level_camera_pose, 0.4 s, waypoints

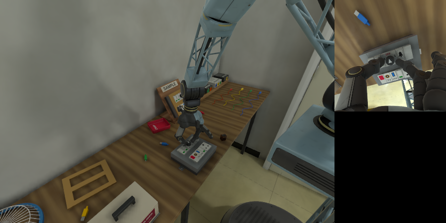R 98 548 607, 0 100 -1, 90 0 44, 29, tips 0 -27 175, 30 111 167, 0 25 178, -30 113 166. Camera 1431, -1 53 85, 100 2 0
R525637402500600499590500544029t500500500i500500500m500500500r500500500

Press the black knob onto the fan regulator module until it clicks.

R526633402500600499590500543025t500502500i500514490m500497499r500511491
